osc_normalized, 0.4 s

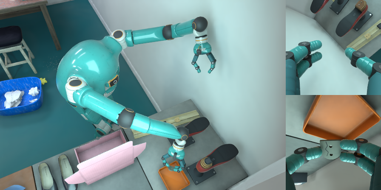R 686 -300 842, 11 -50 -86, 99 2 11, 27, tips 0 -26 130, 12 18 131, -12 17 131. L 647 136 1205, 44 -36 -82, -89 -4 -46, 40, tips 0 29 145, 12 -28 147, -12 -28 147. Base. Camera 633 -692 2001, -21 54 -81, 91 42 5

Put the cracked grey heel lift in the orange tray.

[0.097, -0.069, -0.267, -0.079, 0.006, 0.096, 0.81, 0.000, 0.000, 0.000, 0.000, 0.000, 0.000, 0.000, 0.000, 0.000, 0.000, 0.000, 0.000, 0.000, 0.000, 0.000, 0.37, 0.000, 0.000, 0.000, 0.000, 0.000, 0.000, 0.000, 0.000, 0.000, 0.000, 0.000, 0.000]
